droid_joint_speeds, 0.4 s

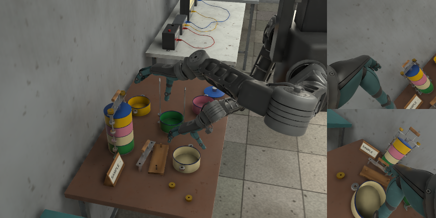R joints 12 0 -53 102 -25 -93 63, 427 47 117, 1 0 -100, 97 -23 1, 96, tips 15 -31 112, 22 124 112, 4 124 113, -12 125 110. L joints 131 60 -123 127 -128 43 -117, 550 158 475, 41 -8 -91, -82 40 -41, 96, tips 15 12 123, 21 -106 124, 4 -106 125, -13 -107 122. Torso joints 409. Base. Camera 430 1193 1125, 7 -81 -58, -100 -8 -1

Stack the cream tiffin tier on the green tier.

[0.01, 0.02, -0.03, -0.07, 0.01, 0.06, 0.07, 0.00, 0.000, 0.000, 0.000, 0.000, 0.000, 0.000, 0.000, 0.000, 0.000, 0.000, 0.000, 0.000, 0.00, 0.00, 0.00, 0.00, 0.00, 0.00, -0.01, 0.00, 0.000, 0.000, 0.000, 0.000, 0.000, 0.000, 0.000, 0.000, 0.000, 0.000, 0.000, 0.000, -0.001, 0.000, 0.000, 0.000]
